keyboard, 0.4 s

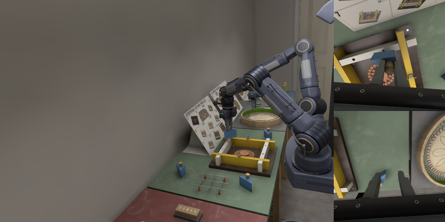R 515 547 1549, 0 100 0, 49 0 87, 36. L 300 587 1360, 0 100 0, 78 0 63, 18. Base. Camera 1564, -4 30 95, 99 13 0

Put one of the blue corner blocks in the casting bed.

L> d18 f13 w8 q6 x18
